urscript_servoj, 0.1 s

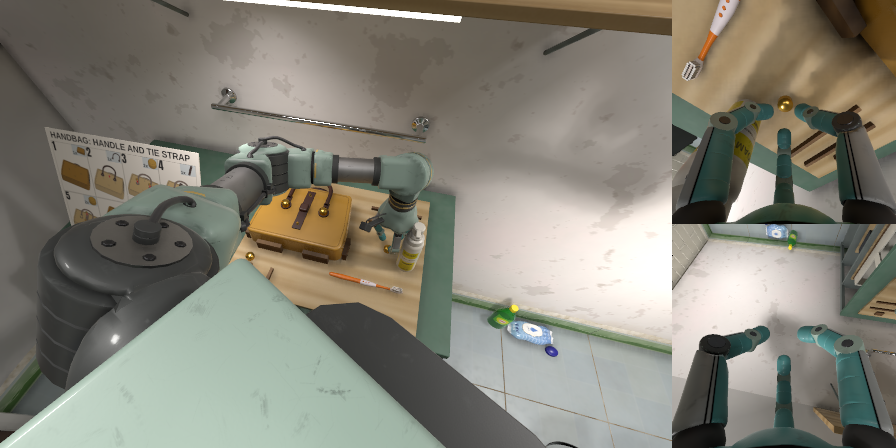R joints 75 65 -43 130 116 -115 6, 478 -300 424, 60 13 -79, -4 99 13, 38, tips 0 -27 147, 23 13 146, -23 13 146. L joints 54 39 -69 94 96 -107 4, 489 228 61, 0 0 -100, -16 99 0, 29, tips 0 23 147, 19 -11 146, -20 -11 147. Torso joints 419. Base. Head 42 53. Camera 81 49 695, 44 40 -80, 67 -74 0
servoj([1.3076, 1.1352, -0.7535, 2.2734, 2.0174, -2.0118, 0.1121]) # right
rq_move(188) # right
set_thumb([0.000, -0.027, 0.147]) # right
set_index([0.023, 0.013, 0.146]) # right
set_middle([-0.023, 0.013, 0.146]) # right
servoj([0.9342, 0.6821, -1.2125, 1.6453, 1.6755, -1.8653, 0.0701]) # left
rq_move(203) # left
set_thumb([0.000, 0.023, 0.147]) # left
set_index([0.019, -0.011, 0.146]) # left
set_middle([-0.020, -0.011, 0.147]) # left
set_torso([0.419])
set_base([0.000, 0.000, 0.0000])
set_head([0.7358, 0.9242])

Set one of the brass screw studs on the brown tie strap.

rq_move(187) # right
set_thumb([0.000, -0.028, 0.147]) # right
set_index([0.023, 0.013, 0.147]) # right
set_middle([-0.023, 0.014, 0.147]) # right
servoj([0.9215, 0.6798, -1.2096, 1.6343, 1.6591, -1.8519, 0.0549]) # left
rq_move(202) # left
set_index([0.020, -0.011, 0.146]) # left
set_middle([-0.020, -0.012, 0.146]) # left
set_base([0.000, 0.000, 0.0003])
set_head([0.7337, 0.9243])
